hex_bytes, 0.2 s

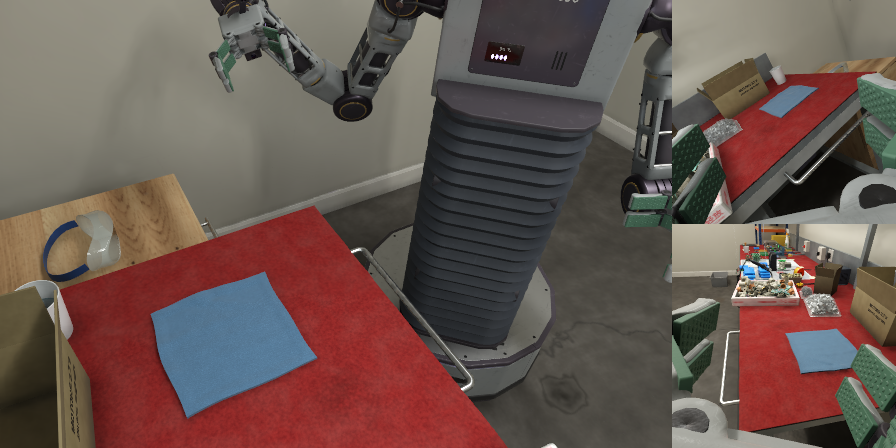R -130 384 828, 29 21 -93, -94 26 -23, 103. L 427 443 479, -99 9 6, 8 15 99, 112. Camera 1412, 2 67 74, 100 -2 0

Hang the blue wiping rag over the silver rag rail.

7CE85E9A880C6D7776268800800800800800800000
